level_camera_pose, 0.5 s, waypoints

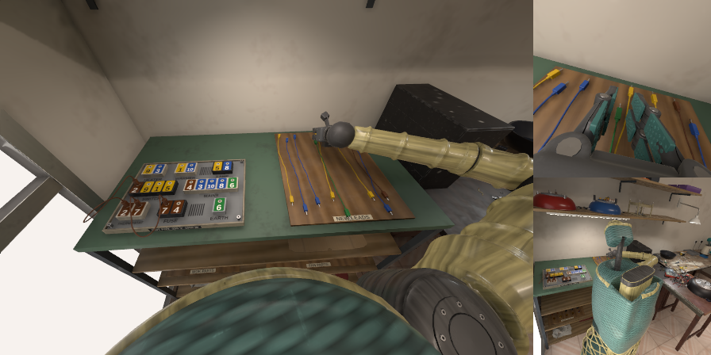R 238 447 708, -3 52 86, 100 0 3, 26. Base. Head -22 46. Camera 528, 0 72 69, 100 0 0
R560612427497552586600500503026 B500500500 E500500

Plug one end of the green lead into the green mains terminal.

R559613427497551586600500503026 E501500
